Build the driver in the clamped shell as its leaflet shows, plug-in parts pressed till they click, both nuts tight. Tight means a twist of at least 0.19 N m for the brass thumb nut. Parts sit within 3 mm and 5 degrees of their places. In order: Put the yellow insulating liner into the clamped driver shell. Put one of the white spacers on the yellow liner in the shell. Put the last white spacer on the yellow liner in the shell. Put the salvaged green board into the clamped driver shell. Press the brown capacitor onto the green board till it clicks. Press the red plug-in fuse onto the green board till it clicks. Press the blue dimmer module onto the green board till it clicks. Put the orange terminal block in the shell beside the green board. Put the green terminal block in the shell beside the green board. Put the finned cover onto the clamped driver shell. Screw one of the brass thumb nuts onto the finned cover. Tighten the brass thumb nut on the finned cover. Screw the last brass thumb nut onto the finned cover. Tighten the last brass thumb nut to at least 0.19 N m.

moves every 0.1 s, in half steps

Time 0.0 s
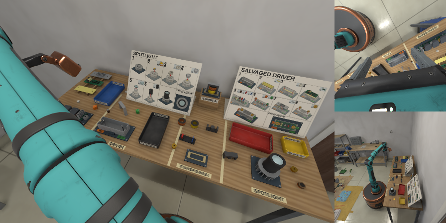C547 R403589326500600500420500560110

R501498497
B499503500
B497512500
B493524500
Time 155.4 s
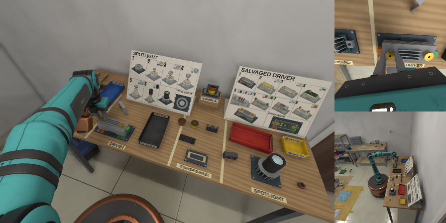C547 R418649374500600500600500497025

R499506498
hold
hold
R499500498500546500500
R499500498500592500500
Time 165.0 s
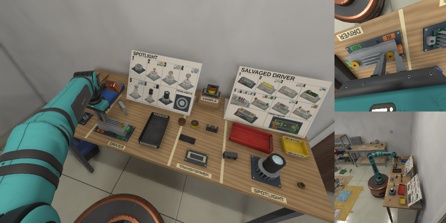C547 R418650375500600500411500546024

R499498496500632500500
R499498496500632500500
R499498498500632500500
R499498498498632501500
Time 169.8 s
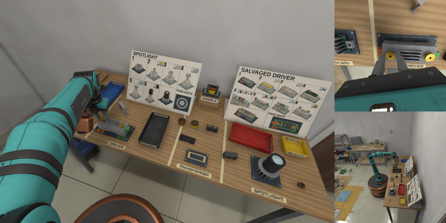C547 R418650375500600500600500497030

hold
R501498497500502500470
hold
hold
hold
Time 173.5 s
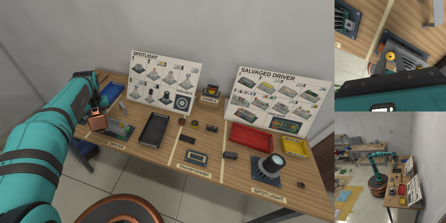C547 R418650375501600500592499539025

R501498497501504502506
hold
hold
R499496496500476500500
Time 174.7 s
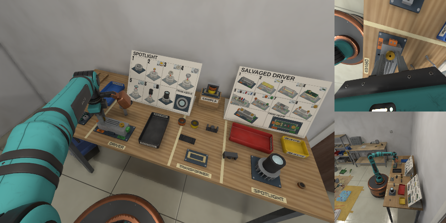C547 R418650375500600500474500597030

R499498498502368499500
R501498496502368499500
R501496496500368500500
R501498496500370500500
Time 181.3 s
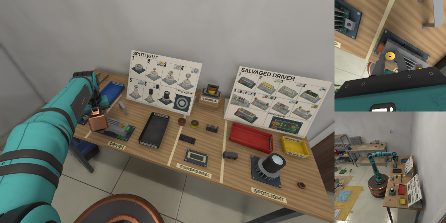C547 R418650375500600500589500546030

R499498496500398500500
R499502496500386500500
R499504498500384500500
R501502497500384500500
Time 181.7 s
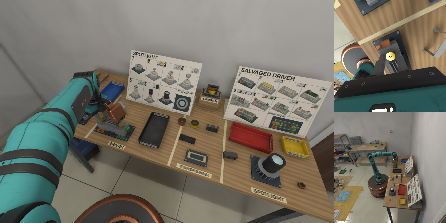C547 R418651375500600500540500592030

R501500497500382500500
R501502497502384499500
R499502498502412499500
R499502498502452499500
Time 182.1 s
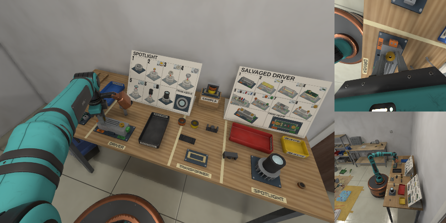C547 R418651375500600500477500597030

R499498498500484500500
hold
hold
R501498497502502499470
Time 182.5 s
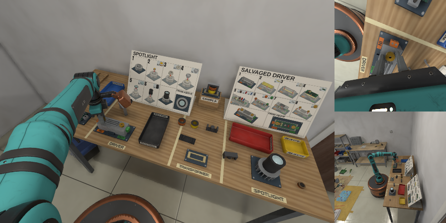C547 R418651375500600500474500597030

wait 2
R501498497500500500500
hold
R501498497500530500500
R501498497500572500500
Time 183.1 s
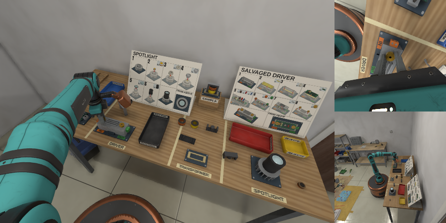C547 R418651375500600500477500597024

R501498497500610500500
R501498497500626500500
R501498497500628500500
R501498497500626500500
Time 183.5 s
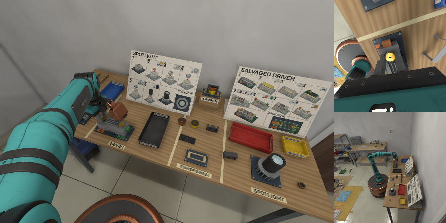C547 R418651375500600500546500589024

R501498497500596500500
R501498497500554500510
R501498497500518500506
hold
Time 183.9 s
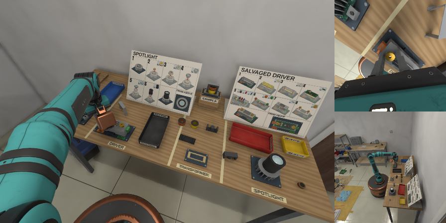C547 R419651375500600500579500561030

R499496496500468500500
R499496496500426500500
R499496498500388500500
R499498498500374500500
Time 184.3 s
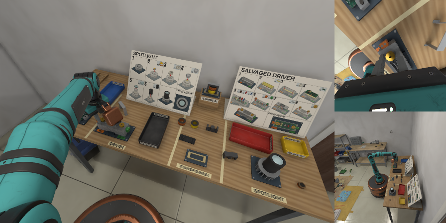C547 R418651374500600500553500585030

R499498498500372500500
R501498497502374499500
R501498497503404501500
R501498497503446501500
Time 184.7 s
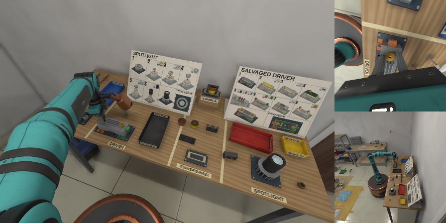C547 R418651375500600500482500598030

hold
hold
hold
R499498498500502500470
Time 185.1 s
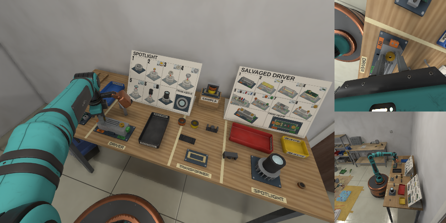C547 R418651375500600500474500597030

hold
hold
hold
R499496498500514500500
R499496498500554500500
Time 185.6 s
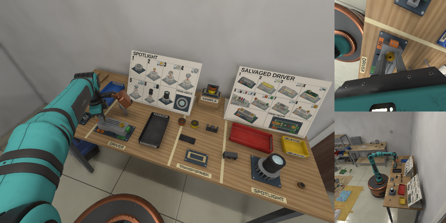C547 R418651375500600500476500597025

R499496498500596500500
R499496498500624500500
R499496498500628500500
R499496498500610500500
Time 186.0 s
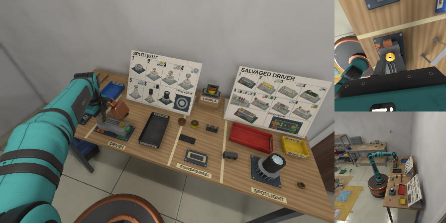C547 R418651375500600500539500592025

R501496497500586500500
R501496497500552500500
hold
hold
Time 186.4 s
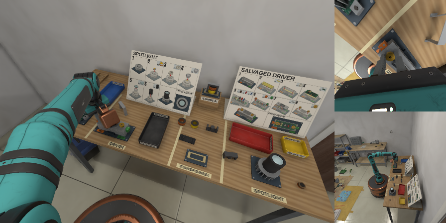C547 R418651375500600500571500570024

hold
R499498498500502500510
R499498498500502500506
hold
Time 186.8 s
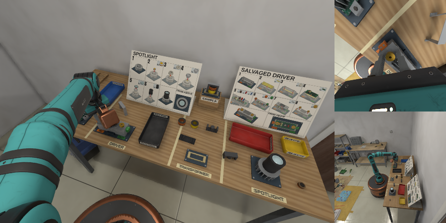C547 R418651375500600500572500569030

R501496496
hold
hold
hold
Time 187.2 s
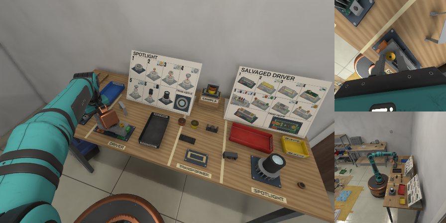C547 R418651374500600500572500569030

hold
R499484498
R499466498500500500540
R498430494
R498404488
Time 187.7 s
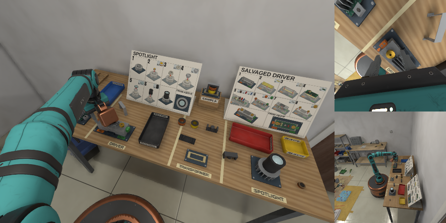C547 R418646374500600500572500569065

R494388477
R491390465
R487404460
R489420459
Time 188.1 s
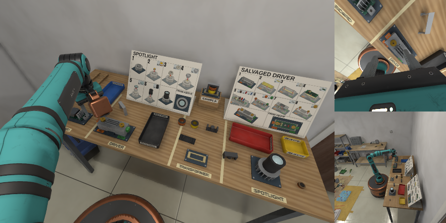C547 R417628370501600500572499569070

R491440467
R493454473
R495474485
hold
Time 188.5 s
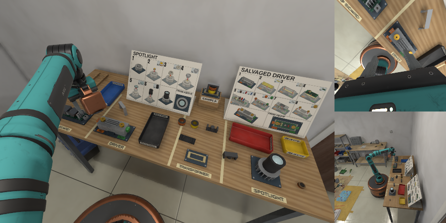C547 R415619365501600500572499569070

hold
R499498498
hold
hold
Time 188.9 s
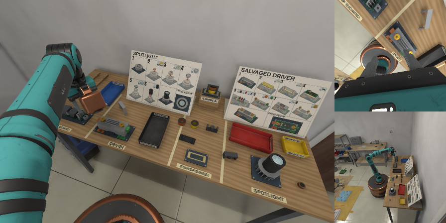C547 R415619365500600500572500569070

hold
hold
hold
hold
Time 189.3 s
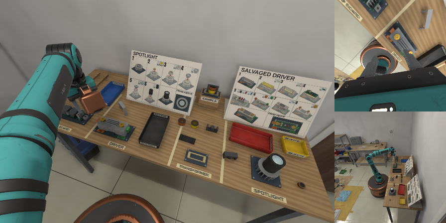C547 R415619365500600500572500569070

done
